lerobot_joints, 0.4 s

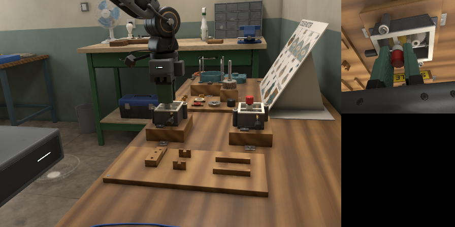R joints -44 33 96 0 51 43, 410 339 104, 1 0 -100, -2 100 0, 18. Torso joints 482. Base. Camera 621 -396 308, -25 92 -31, 97 25 -5
{"j1.pos": -44.1, "j2.pos": 32.6, "j3.pos": 95.6, "j4.pos": -0.3, "j5.pos": 51.3, "j6.pos": 43.5, "grip.pos": 19, "t1.pos": 482.4, "forward.pos": 0.0, "left.pos": 0.0, "turn_left.pos": 0.0}

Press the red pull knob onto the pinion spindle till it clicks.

{"j1.pos": -44.0, "j2.pos": 32.5, "j3.pos": 95.6, "j4.pos": 0.1, "j5.pos": 51.7, "j6.pos": 43.1, "grip.pos": 35, "t1.pos": 482.4, "forward.pos": 0.1, "left.pos": 0.0, "turn_left.pos": 0.0}
